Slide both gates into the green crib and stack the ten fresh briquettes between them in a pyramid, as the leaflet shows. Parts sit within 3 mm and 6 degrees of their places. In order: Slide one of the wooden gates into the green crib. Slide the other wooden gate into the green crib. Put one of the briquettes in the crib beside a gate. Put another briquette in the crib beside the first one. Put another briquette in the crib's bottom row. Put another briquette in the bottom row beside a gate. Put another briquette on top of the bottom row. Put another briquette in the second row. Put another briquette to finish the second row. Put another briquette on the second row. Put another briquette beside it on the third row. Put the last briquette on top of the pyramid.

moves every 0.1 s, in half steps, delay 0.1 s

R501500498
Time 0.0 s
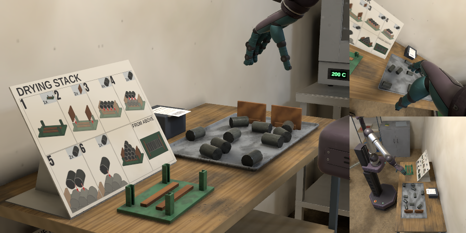C515 R550558600500600500429500570096t515488623i521606624m504606625r487607622l472604602e594456515

B501496504
B505484515
R503500502 B510469529
B514457541
B517450547
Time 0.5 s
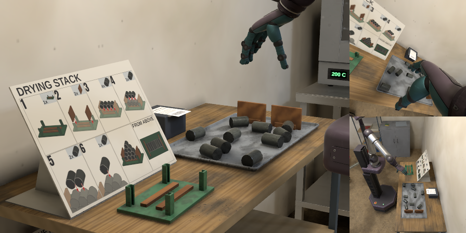C515 R547558606500600500423500564096t515488623i521606624m504606625r487607622l472604602e598456525

B518449549
B516453545
B512463537
B508476524
B504490510
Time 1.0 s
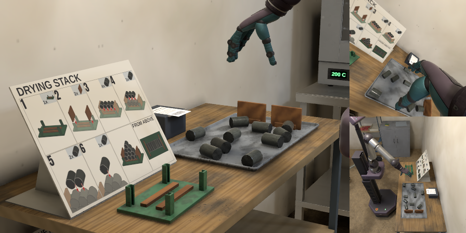C515 R541558618500600499414501552096t515488623i521606624m504606625r487607622l472604602e604456544

hold
hold
hold
hold
hold
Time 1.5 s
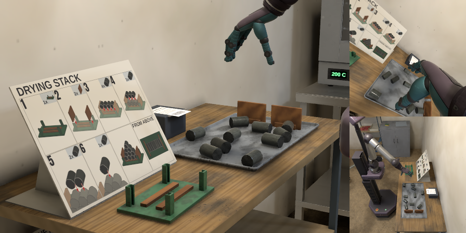C515 R540558617500600500414500552096t515488623i521606624m504606625r487607622l472604602e604456545

hold
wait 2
Rr500499500
Ri501500500m501500500r500480501l501492504
Ri502500500m502500500r501448487l503463506
Rr502437457l507439486
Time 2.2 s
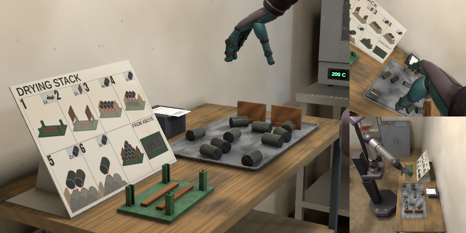C515 R541558618500600500414500552096t515488623i522605624m505606625r488582622l473592608e604456545

Ri502500500r502458447l506446460
Rr502486460l505473456
Rr501499487l501496473
Rr500500498l500500491
R502500501t500505501i500493501m500494500r500500497l500501495
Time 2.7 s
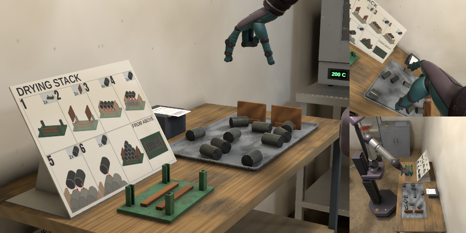C515 R541558618500600500414500552096t515488623i524605624m506606625r490540570l479539563e604456545

R507504508500506500500t500512501i500485501m500488500l500500496
R512508520500512500500t500512501i500486501m500488500
R523518539500522500500t500513500i500489500m500488500
R531526558500532500500t500512500i500489500m500488500
R538534574500540500500t500513500i500489500m500488500
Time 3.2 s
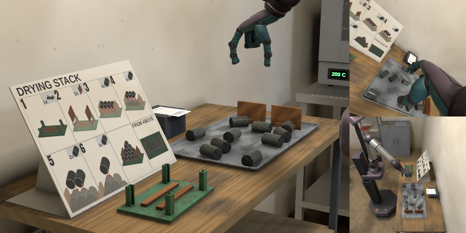C515 R543561623500600499420501560067t515505624i524586626m506589625r490540566l479539560e602456547

R542538582500546500500t500513500i500489500m500488500
R544540586502548501500t500511500i500488500m501488500
R546542587502550501500t500510500i500495500m501488500
R547542586502550501500t500508500i500494500m500495500
R547542586500550500500t500502500m500496500
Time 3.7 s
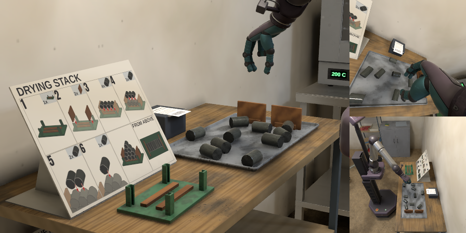C515 R551569640500600499444500583035t515522624i524572626m507571625r490540566l479539560e593459557

R545542584501550498500t500503500
R546542587501550498500t500505499i499496499m500495499
R544542586503550500500t500502500i500499500m500499500
R546540587503550500500
R546540587503550500500
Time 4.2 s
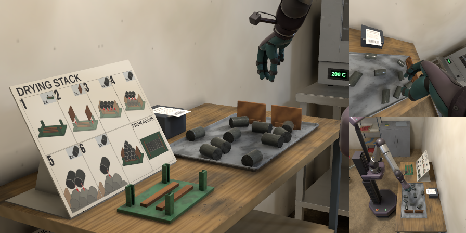C515 R560578658500600499476501597028t515525624i524568626m506569625r490540566l479539560e578467567

R544540586501550498500i500501500
R545540584500550500500
R545540584501550498500
R547540586503550500500
R546542587503550500500
